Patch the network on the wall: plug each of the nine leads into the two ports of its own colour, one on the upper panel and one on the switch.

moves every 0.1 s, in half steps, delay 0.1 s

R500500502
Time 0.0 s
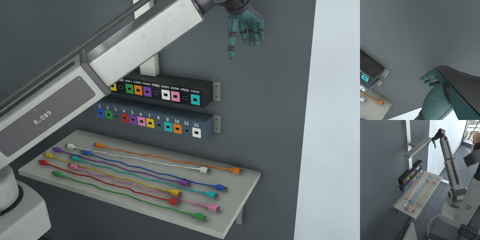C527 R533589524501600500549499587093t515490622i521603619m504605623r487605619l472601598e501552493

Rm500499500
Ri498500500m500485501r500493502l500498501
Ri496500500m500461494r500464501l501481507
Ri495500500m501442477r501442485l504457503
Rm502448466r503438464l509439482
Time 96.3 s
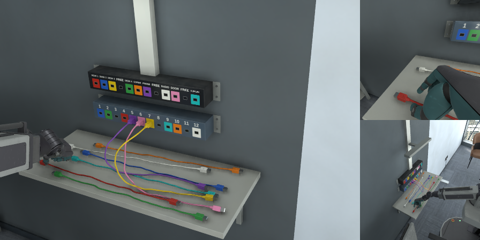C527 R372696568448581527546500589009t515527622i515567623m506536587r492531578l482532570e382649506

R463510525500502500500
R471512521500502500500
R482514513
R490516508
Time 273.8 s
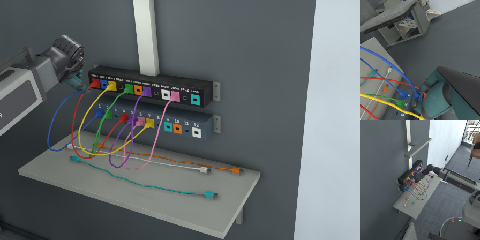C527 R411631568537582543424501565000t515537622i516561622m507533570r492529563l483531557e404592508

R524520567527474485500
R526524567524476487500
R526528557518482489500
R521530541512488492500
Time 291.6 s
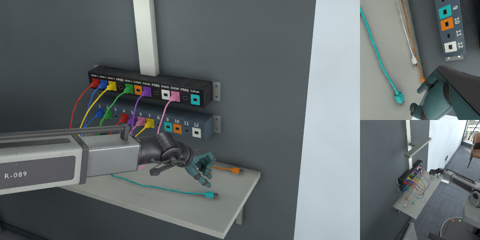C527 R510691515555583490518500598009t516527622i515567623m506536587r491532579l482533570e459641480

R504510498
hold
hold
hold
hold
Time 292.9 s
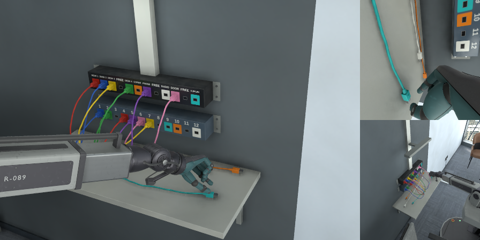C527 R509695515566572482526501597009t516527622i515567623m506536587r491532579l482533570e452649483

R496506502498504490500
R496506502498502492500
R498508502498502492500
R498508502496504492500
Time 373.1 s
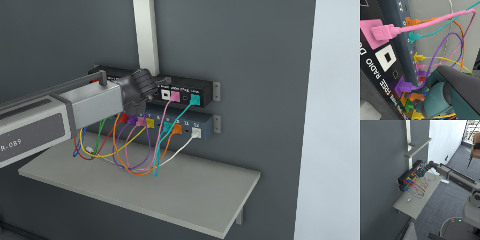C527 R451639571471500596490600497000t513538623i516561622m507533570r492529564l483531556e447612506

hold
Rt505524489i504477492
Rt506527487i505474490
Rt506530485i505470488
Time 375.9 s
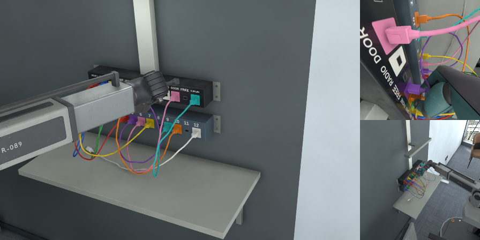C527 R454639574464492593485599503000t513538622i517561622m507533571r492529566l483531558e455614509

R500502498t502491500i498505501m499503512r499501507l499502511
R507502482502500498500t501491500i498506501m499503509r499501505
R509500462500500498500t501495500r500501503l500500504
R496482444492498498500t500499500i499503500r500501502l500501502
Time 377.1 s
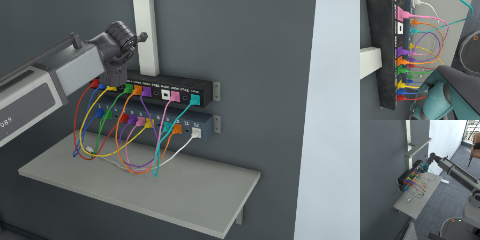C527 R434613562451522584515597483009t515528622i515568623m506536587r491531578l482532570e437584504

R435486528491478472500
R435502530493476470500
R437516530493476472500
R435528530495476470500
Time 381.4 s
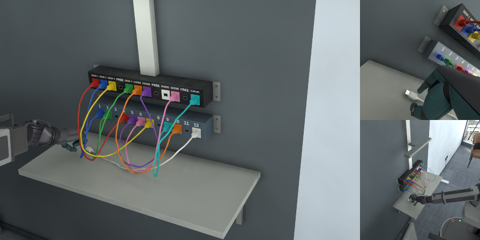C527 R393693585516591538572463559009t515528622i515568623m506536587r491531578l482532570e366651523

R508502502502498506500
R514502506504496514500
R518502511507494520500
R520504513509492524500
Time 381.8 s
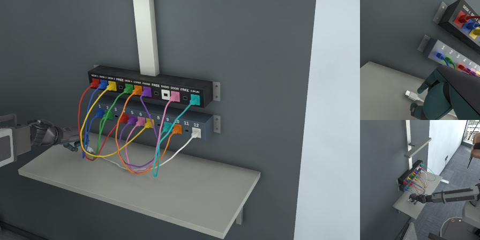C527 R395694585510591540573466560009t515528622i515568623m506536587r491531578l482532570e368651523

R520504511507492524500
R518504509507494522500
R514504506507494520500
R514504506505496518500
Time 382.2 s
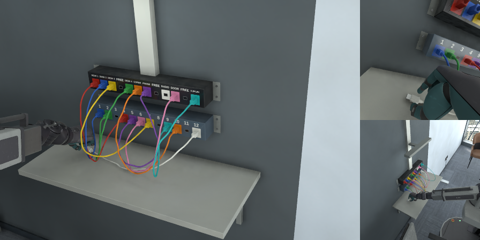C527 R397694588493589545574475562009t515528622i515568623m506536587r491531578l482532570e377650523

R512504504503496516500
R510504504506496514500
R510506504506496512500r500501499
R508504504504496512500
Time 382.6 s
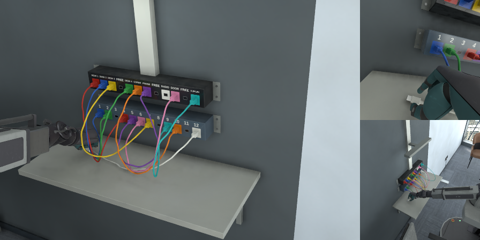C527 R399695589482586548575480563009t515528622i515568623m506536587r491531578l482532570e383651522

R508504504504496510500
R508504504504498510500
R508506502504498510500m501500499r500499500
R508508502502498510500
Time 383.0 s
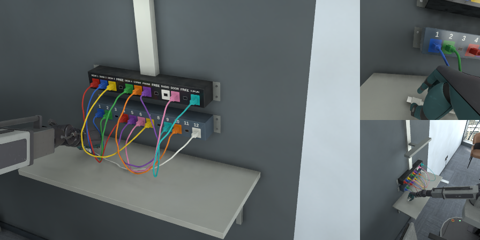C527 R400696590475583550575484564009t515528622i515568623m506536587r492532578l482532570e387653522

R508508502502496510500
R506510504504496510500m500501500
R506514504
R508518504m499500500
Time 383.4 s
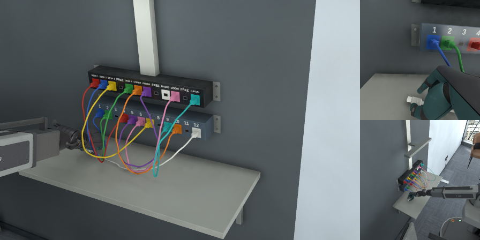C527 R401698590469580551574487566009t515528622i515568623m507537586r492531578l482532570e391654522

R506520502500500502500
R504518502
R504512500
hold
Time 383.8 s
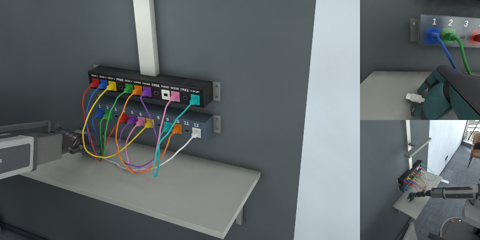C527 R402701591468580551574488566009t516528622i515568623m506536586r492531578l482532570e392658523

hold
Rt498501500i500497500
Rt498504500i500496499
Rt499505499i501494499r500500499
Rt500512496i502487497m501499497r500499496l501499497
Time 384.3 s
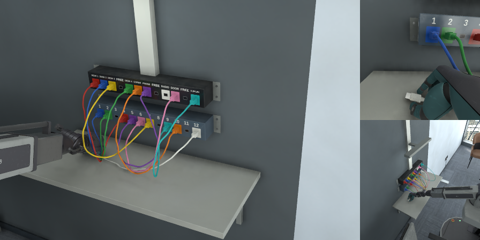C527 R402701591468580551574488566006t517530622i515564622m506536586r492531578l482532570e392658523

R500502502t501518493i503481495m501498496l501499496
Rt500511496i502488497m500498496r500499496l502499496
Rt500506498i501493498m500498496r500499496l502500496
Rm500498496r500499496l502500496
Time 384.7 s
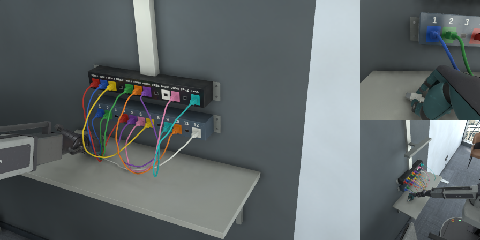C527 R401702591468580551574488566000t517534620i516560622m506534582r492530575l483531566e392658523

Rt500504499i501495499m500499496r500499496l501499496
Rt500506498i501492498m500499496r500499496l500499496
Rt500508498i502490498m500499496r500499496l500499496
Rm500499496r500499496
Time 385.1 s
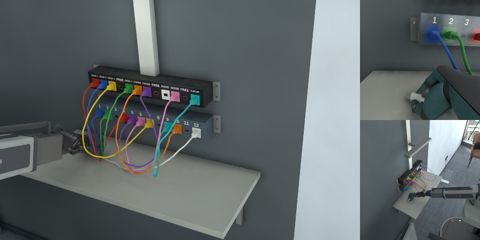C527 R401702591468580551574488566000t517534620i516561622m506533578r492529570l483530561e392658523

Rt500507499i501491498m500499496r500499496l501500498
Rt500506499i501493499m500499496r500500496
R504502502494500506500t500505499i500495499m500500497l500501499
R506504504490500510500t499504499i500497499l500501501
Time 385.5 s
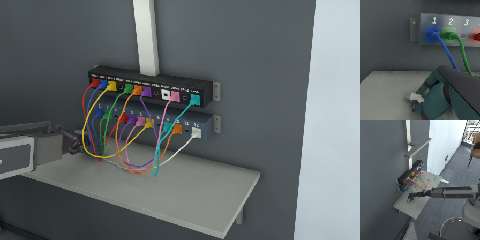C527 R401702591468580551574488566000t517533621i516560622m507532573r492528567l484530558e392658523

R508506506488500512500t499503499m500501501r500501499l500501503
R506506506490500512500m500501503r500501500l500500504
Rm500501504r499501501
R502504502496500502500t498504499l500500503
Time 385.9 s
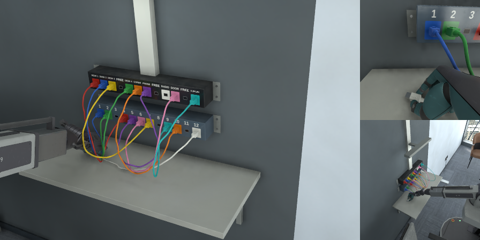C527 R402702591461580545575499566000t517533621i516560622m507533574r492529567l483531559e395656526

hold
hold
Rt498506498i501495499m500500502r500500501l501500502
Rt499513496i502488497m500500501r500500499
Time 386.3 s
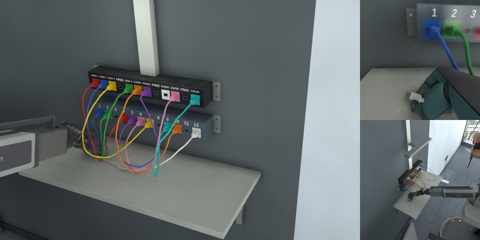C527 R402702591461581544575500566000t518533621i516560622m507533576r492529568l483531561e395656527

Rt499520492i503480493m500500499r500500498l501500500
Rt500520492i504479493m500500496r500500496l501500498
Rt500520492m500499496l501500497
Ri502479492m500499496r500500496
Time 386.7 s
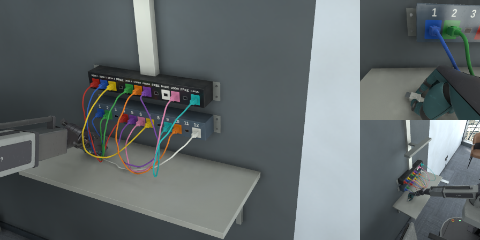C527 R402702591461581544575500566000t518535621i522559622m507533574r492529568l483531560e395656527

Ri494480492m500500497r500500496l501500498
Rt502520492i491480492
hold
Rt503520492i503480493m500500499
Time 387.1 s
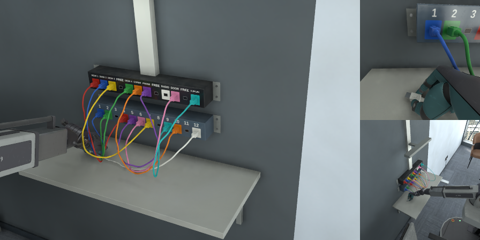C527 R402702592461581544575500566000t517534621i516558622m507533571r492529565l483531557e395656527

hold
hold
hold
hold
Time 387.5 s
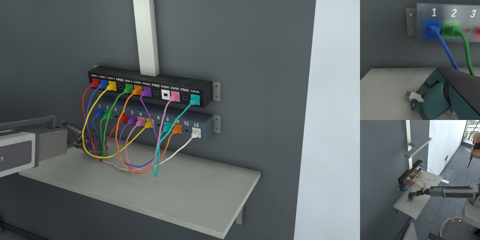C527 R402702591461581544575500566000t519534621i516558622m507533570r492529564l483531557e395656527

hold
R486500494502506496500
R473496481502512492500
R467496465502520488500
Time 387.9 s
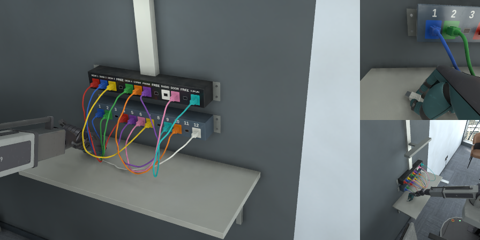C527 R401702591464581546577498564000t519534621i516558622m507533570r492529564l483531557e394656526

R470496453502526486500t500521491
R470496443502530486500
R472498435503532484500
R476498431503534482500
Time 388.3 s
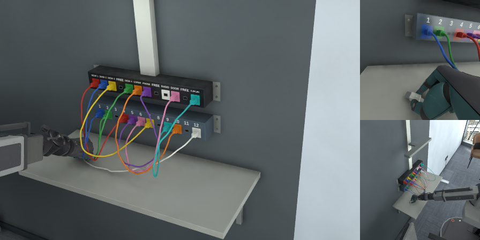C527 R394702580481583552587490549000t518534621i516558622m507533570r492529564l483531557e379655517

R480498433505536482500
R482498433503538482500
R484498431503538484500
R486498432503538484500t500523490i504478491
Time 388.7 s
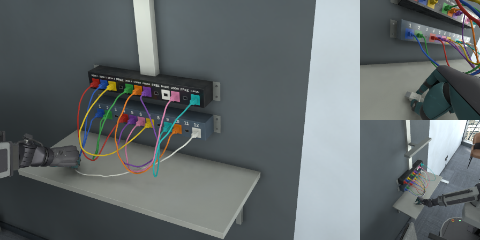C527 R390701566505583556594478525000t518534621i517558622m507533570r492529564l483531557e363657507

R488496434500538486500
R490496434498538486500
R492496436498538488500
R496494438500540490500
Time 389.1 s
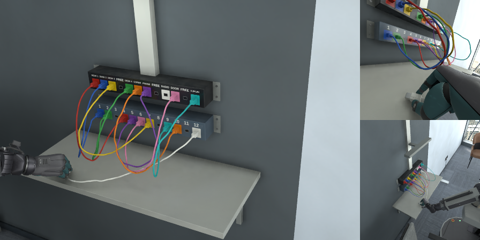C527 R388700552528580553595468500000t515535621i516559622m507533570r492529564l483531557e352659501

R500492440500540492500
R504486444498540494500
R510482448498542496500t504523491
R514476452498542500500
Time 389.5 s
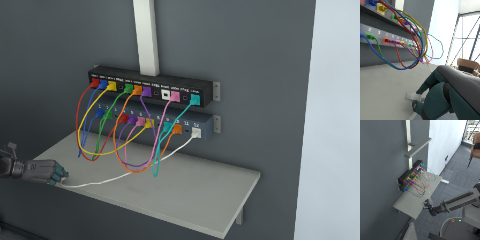C527 R388697540545578543589463474000t514535621i516559622m507533570r492529564l483531557e345659500

R519472459498542504500
R529466465498540508500
R535462471500540512500
R543458477499538516500
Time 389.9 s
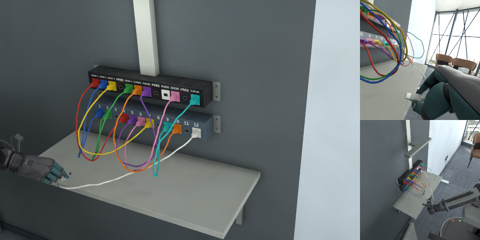C527 R393691531553579529579465450000t515535622i516559622m507533570r492529564l483531557e345654504

R549454484499536520500
R556452486499532524500
R560452488501528528500
R564456488501522530500t505523490
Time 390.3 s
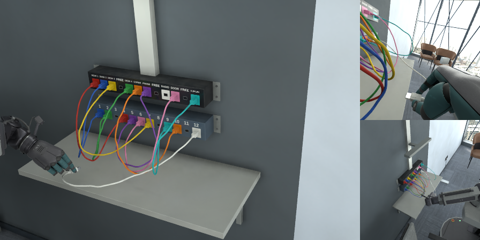C527 R403681527546587517569477431000t515535622i516559622m507533570r492529564l483531557e356641510

R568462488501518534500
R571470484501514536500
R573474480501510538500
R573478476501504538500
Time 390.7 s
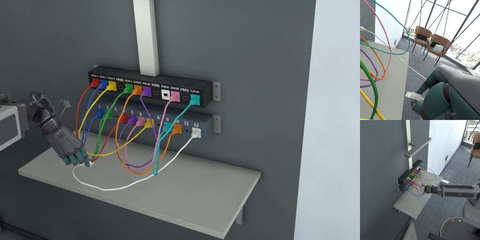C527 R416674523524596514564495423000t517535622i516559622m507533570r492529564l483531557e375627512

R573480472501498538500
R577474470501492536500
R583462469503488534500
R579442475503482526500
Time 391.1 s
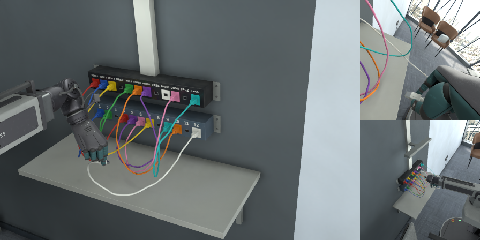C527 R430669517497599515565513425000t517535622i516559622m507533570r492529564l483531557e398617507

R573422482505480516500
R560408496508478502500
R554402508510480490500
R549402526513480480500
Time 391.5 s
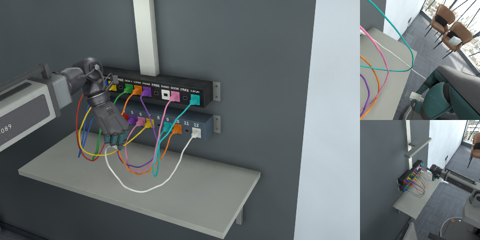C527 R444652514485597518573523436000t517535622i516559622m507533570r492529564l483531557e414602501

R549410542515482474500
R548426560517484471500
R550446576519488469500
R551472590523492469500
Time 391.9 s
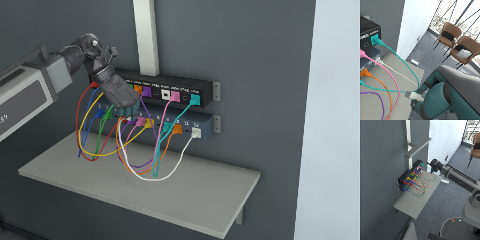C527 R455634524500596527584515448000t518535622i516559622m507533570r492529564l483531557e416589501

R553490598525494467500
R551508600523496469500
R547522600523498473500
R539530585519498477500t501523490i504477492
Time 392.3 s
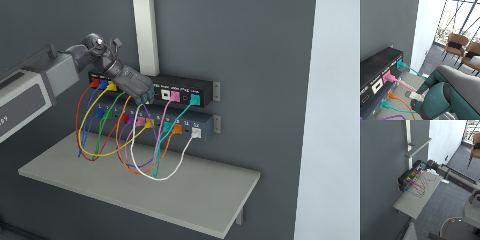C527 R466632543518589542588505453000t518535622i516559622m507533570r492529564l483531557e418591511

R530534563515498482500
R517526537510500490500
R505514516
hold
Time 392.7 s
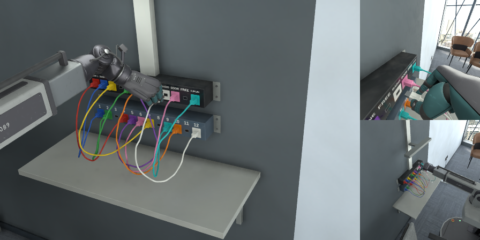C527 R472637555526583550588500453000t518535622i517558622m507533570r492529564l483531557e420600519

hold
hold
hold
hold
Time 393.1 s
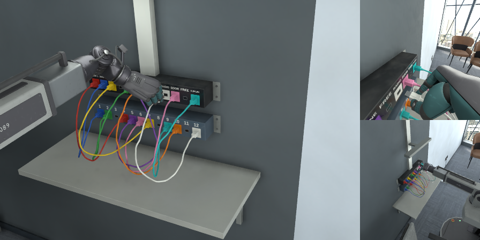C527 R472637555526582550588500453000t518534622i517558622m507533570r492529564l483531557e420601519

R500502502t500524489
hold
hold
hold
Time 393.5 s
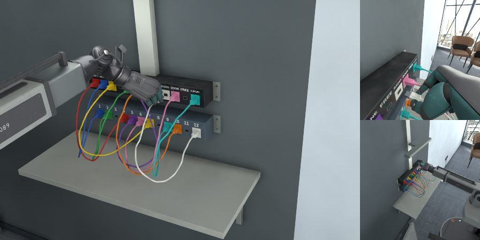C527 R472638555526582550588500453000t518534622i517558622m507533570r492529564l483531557e420601519

hold
hold
R508500506496498506500
R514500512494496510500
R514500514494496512500
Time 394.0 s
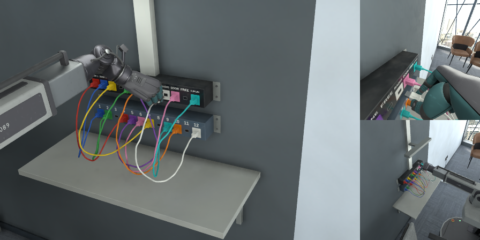C527 R473638556524584549589501454000t518534622i517558622m507533570r492529564l483531557e421601520

R512500512496498510500
R510500510498498506500
R508500510
R508500510
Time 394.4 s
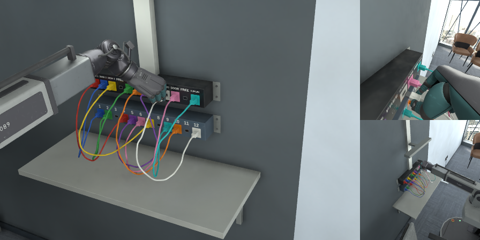C527 R474638558518586547589505456000t518534622i517558622m507533570r492529564l483531557e425598523

R508502510
R506502508
hold
hold
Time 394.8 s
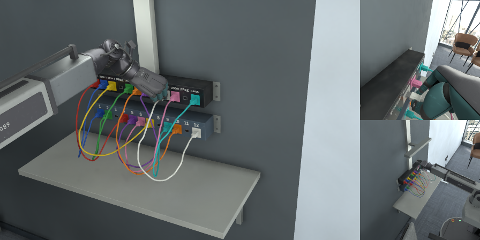C527 R475638560518586547589505456000t517534622i517558622m507533570r492529564l483531557e426598525

hold
hold
R502502506500510502500t501528486i504475489
R502502512500518504500t503536480i506467484
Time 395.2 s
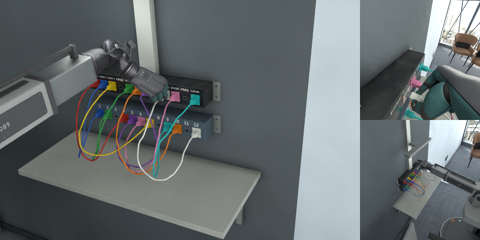C527 R475638560518586547589505455000t517534622i517558622m507533570r492529564l483531557e426598525

R503502516502520504500t504536479i507466482
R505502518502518504500t505535480i506463481
R505502518500518506500i507463481
R505502520500518506500i507463482
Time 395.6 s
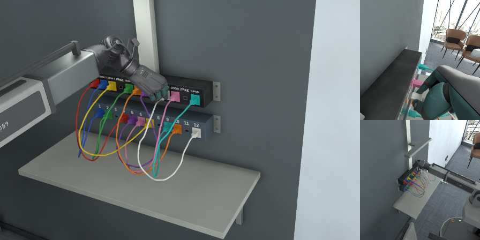C527 R476638562522587545582509443000t513537621i516560622m507533570r492529564l483531557e427597531

R507504522502514504500t508534481
R507506524502510502500
R505506520500506502500t511532482
Rt509532482i508462481
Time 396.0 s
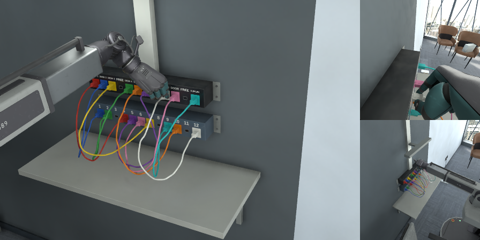C527 R476637563524587543575511435000t511538620i516561622m507533570r492529564l483531557e428596537

hold
hold
R502504502500484496500
R500504494500472494500t508525488i506470488
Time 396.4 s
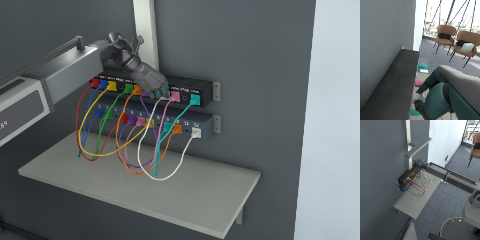C527 R476637564524587543575511435000t510538620i516561622m507533570r492529564l483531557e429596538

R500504492498470492500t502509497i502490498r500500499l500501500
R502502494498476494500t498501499i500501500r500500501l500500501
R500502494500484496500t497501499r500500501l500499500
R500500494500492498500t496501499i499502500r499500500l500499500
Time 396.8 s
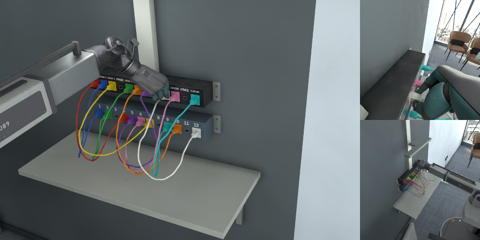C527 R476638563520587546587506450000t513535621i516561622m507533570r492529565l483531557e427597530

R496484486t497501499r500500499
R491464474t498499499i499503501
R480442453500502502500t501496499i500504500m500500504r500500503l501500502
R470428439500506502500t503497500i500502500m500501505r500499505l500501508
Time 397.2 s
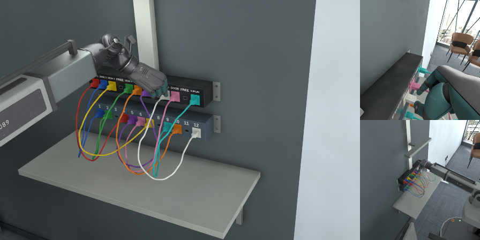C527 R474633558520586546588506452000t510534620i516564622m507533570r492529565l483530557e426595526

R460428427500514504500t504494501i500504500m500502511r499501509
R455432422502518504500t503493501i499506500m500501506
R453434422502520506500t502490501i499510500m500501504r499502505l500502507
R454436426500520506500t501489501i499511501m500501503r500502504l500501506
